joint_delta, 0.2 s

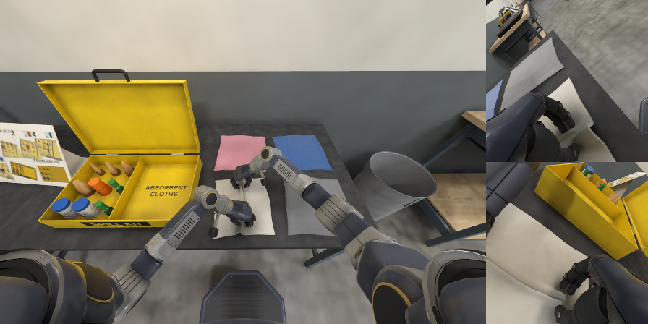R joints 11 48 -58 49 75 -66 -72, 528 7 16, 0 2 -100, -1 100 2, 23, tips 15 30 123, 23 68 125, 6 67 125, -10 40 65, -21 39 59. L joints 53 19 -87 94 51 -72 -58, 347 2 16, 0 -3 -100, -1 100 -3, 22, tips 15 -30 123, 24 -67 125, 6 -67 125, -9 -40 65, -22 -39 59. Torso joints 661. Base. Head 0 50. Camera 109 0 698, 64 0 -77, 0 -100 0

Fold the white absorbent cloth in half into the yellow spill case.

R498500500494500501496487t501510498i500496499m500496499r500500497l500501498 L499500500495500501497495t500495499i500502499m500502499r499500497l501500497 B500500500
